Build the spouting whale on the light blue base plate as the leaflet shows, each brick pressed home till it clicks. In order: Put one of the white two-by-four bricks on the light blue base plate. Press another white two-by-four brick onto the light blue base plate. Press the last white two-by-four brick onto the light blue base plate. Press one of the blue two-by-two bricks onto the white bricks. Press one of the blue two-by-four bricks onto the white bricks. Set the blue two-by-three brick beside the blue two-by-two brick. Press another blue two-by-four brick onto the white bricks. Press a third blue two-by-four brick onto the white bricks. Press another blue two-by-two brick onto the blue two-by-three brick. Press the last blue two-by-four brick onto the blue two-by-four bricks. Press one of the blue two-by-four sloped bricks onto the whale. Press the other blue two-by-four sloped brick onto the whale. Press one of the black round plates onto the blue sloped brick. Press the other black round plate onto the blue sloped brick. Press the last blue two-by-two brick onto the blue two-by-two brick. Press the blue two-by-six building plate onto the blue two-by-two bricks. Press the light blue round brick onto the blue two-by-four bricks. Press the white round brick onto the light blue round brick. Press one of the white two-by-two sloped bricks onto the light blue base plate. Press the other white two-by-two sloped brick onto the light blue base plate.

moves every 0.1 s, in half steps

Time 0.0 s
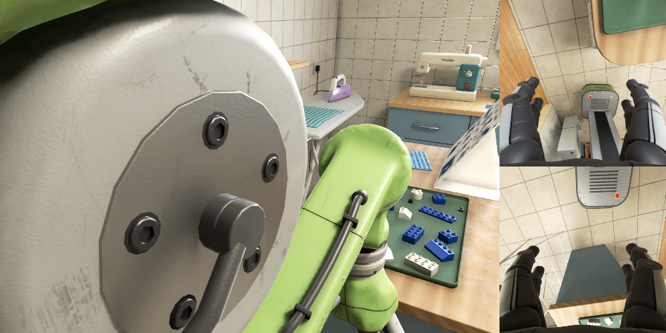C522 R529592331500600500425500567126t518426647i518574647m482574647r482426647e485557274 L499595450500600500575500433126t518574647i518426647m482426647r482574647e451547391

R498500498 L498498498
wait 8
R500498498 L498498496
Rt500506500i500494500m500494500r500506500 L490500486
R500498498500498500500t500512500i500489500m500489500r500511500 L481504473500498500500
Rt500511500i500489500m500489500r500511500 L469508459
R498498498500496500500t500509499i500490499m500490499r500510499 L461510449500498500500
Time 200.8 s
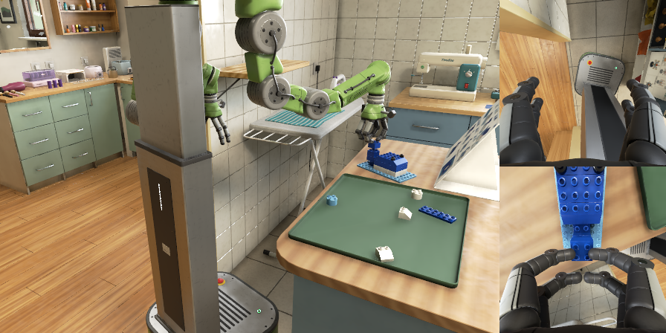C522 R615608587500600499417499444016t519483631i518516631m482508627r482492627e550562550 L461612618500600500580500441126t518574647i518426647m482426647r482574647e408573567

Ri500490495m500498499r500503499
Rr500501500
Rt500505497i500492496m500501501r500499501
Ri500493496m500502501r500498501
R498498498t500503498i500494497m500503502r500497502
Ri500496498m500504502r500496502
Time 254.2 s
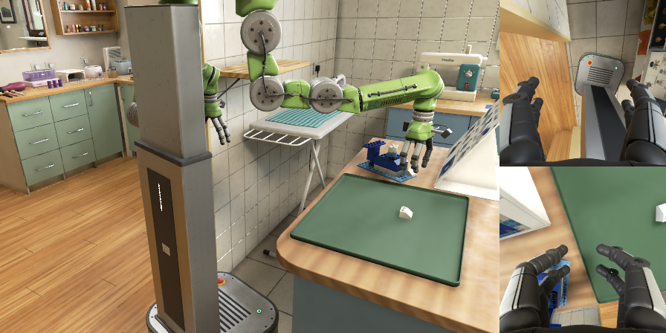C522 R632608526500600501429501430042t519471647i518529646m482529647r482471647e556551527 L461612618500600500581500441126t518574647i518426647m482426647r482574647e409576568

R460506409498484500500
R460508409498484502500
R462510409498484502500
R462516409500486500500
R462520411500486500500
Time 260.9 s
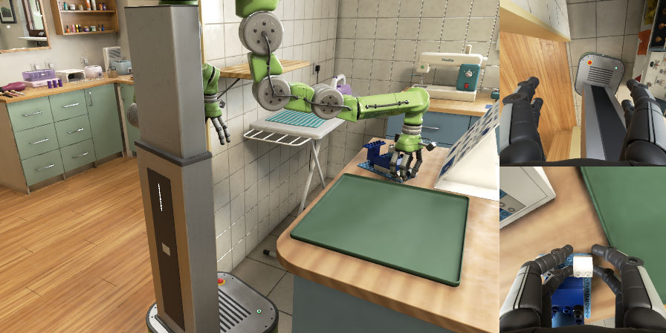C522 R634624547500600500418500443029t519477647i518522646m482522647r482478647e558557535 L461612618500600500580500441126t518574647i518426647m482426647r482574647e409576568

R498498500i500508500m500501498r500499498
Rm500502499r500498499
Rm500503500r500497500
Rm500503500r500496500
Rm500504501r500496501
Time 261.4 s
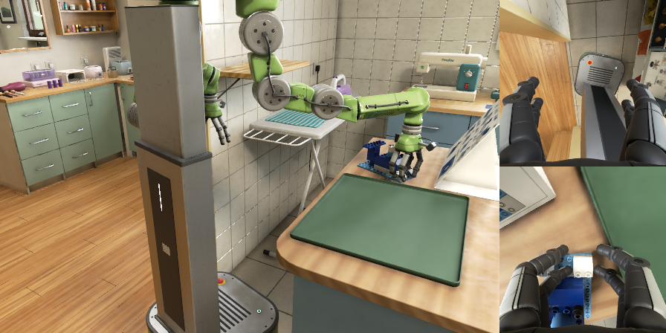C522 R634624547500600500418500443041t519471647i518529647m482526645r482474646e558557535 L461612618500600500580500441126t518574647i518426647m482426647r482574647e409576568

R498494498r500497501
R498482500r500498501
R496470498
R488474492
R480486483
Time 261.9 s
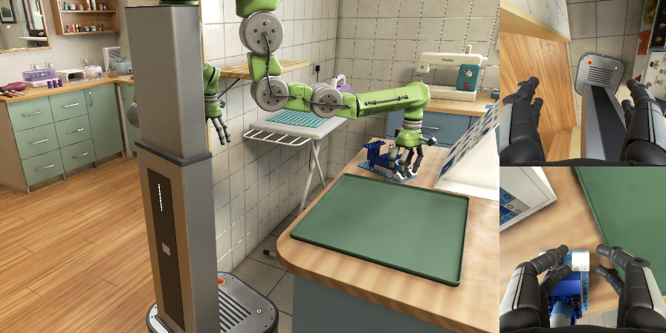C522 R633620545500600500418500443042t519471647i518529647m482528646r482472647e557556534 L461612618500600500580500441126t518574647i518426647m482426647r482574647e409576568

R475496479
R475498479
R482498486
R492500494
R498504498
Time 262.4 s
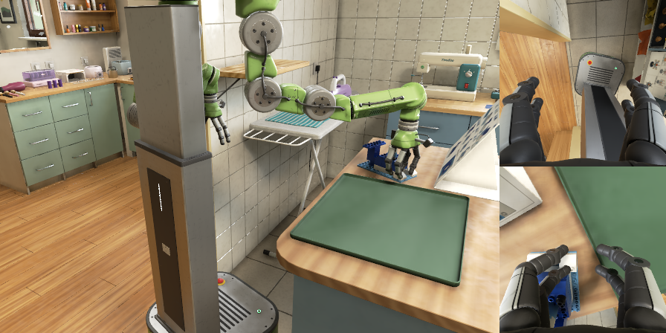C522 R629619542500600500418500443042t519471647i518529647m482528646r482472647e552558532 L461612618500600500580500441126t518574647i518426647m482426647r482574647e409576568

R498512500
R498514500
R498516500
R496522500r500498501
R496526498
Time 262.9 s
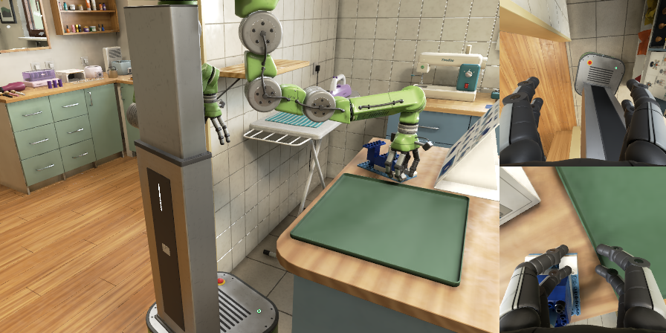C522 R629622542501600501418502443042t519471647i518529647m482528646r482473645e552559532 L460612618500600500580500441126t518574647i518426647m482426647r482574647e409576568

R496532498r500496502
R496536498
R494536498r500495504
R492532498r500493505
R492508496r500492506
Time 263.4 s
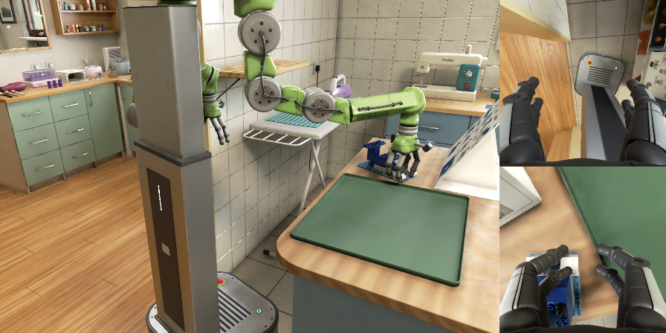C522 R629623542502600503418503443042t519471647i518529647m482528646r482474644e552560532 L460612618500600500580500441126t518574647i518426647m482426647r482574647e409576568

R492484496r500491506
R496482500r500492505
Rr500497501
Rr500503499
Rr500505498
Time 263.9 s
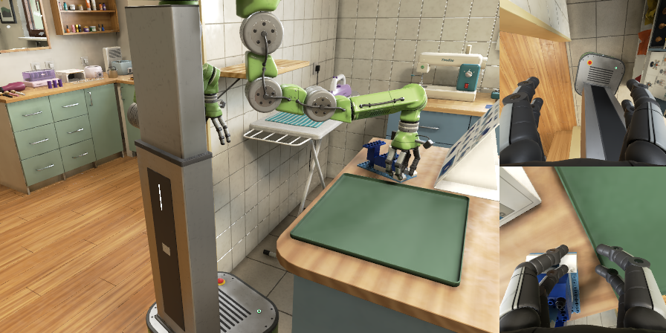C522 R629620542500600500418500443042t519471647i518529647m482528646r482468648e552558532 L461612618500600500580500441126t518574647i518426647m482426647r482574647e409576568

Rr500504498
hold
R500490500
R498472500
R494452500t500495500i500505500m500506500r500494500
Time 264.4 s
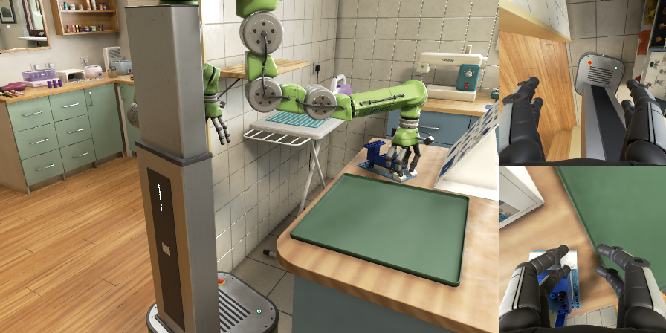C522 R629616542500600500418500443042t519471647i518529647m482528646r482471647e552557532 L461612618500600500580500441126t518574647i518426647m482426647r482574647e409576568

R484436498t500489500i500511500m500512500r500489500
R466432493t500485500i500516500m500516500r500484500
R446442489t500486500i500515500m500515500r500486500
R432458488
R426470486m500505500
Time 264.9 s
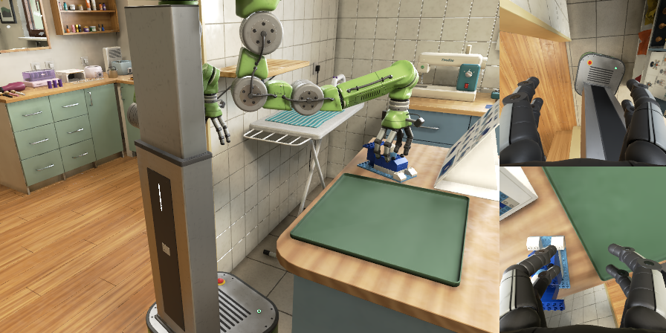C522 R618602540501600500418501443077t519453647i518546647m482546646r482454647e542553531 L461612618500600500580500441126t518574647i518426647m482426647r482574647e409576568

R436486488500502502500r500498500e448514493
R452500491e464526495 Le498496498
R470506493e478520497
R488504498
R496504500
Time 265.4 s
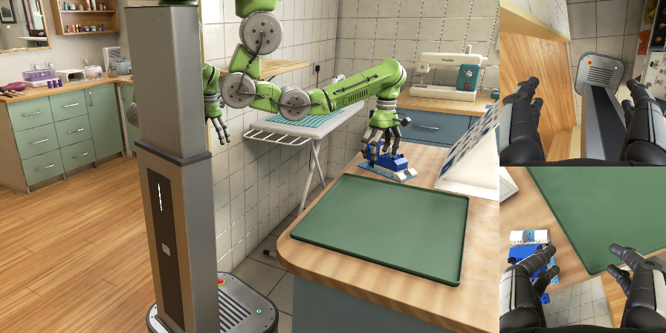C522 R607601538501600500417501444080t519452647i518548647m482548646r482452647e533557530 L461612618500600500580500441126t518574647i518426647m482426647r482574647e409576568

hold
hold
hold
hold
hold
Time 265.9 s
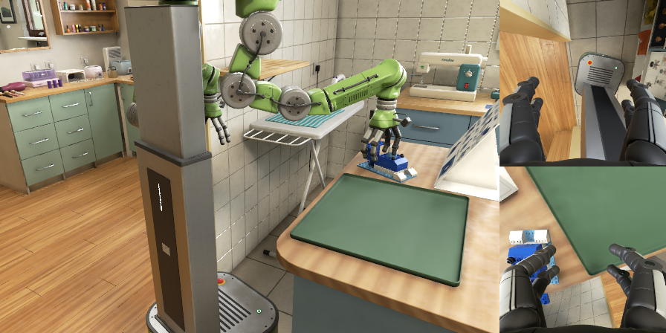C522 R607601538500600500417500444080t519452647i518548647m482548646r482452647e533557530 L461612618500600500580500441126t518574647i518426647m482426647r482574647e409576568

hold
hold
hold
hold
hold
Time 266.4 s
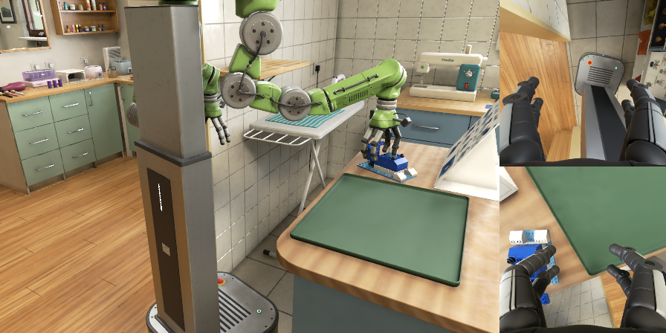C522 R607601538500600500417500444080t519452647i518548647m482548646r482452647e533557530 L461612618500600500580500441126t518574647i518426647m482426647r482574647e409576568

done
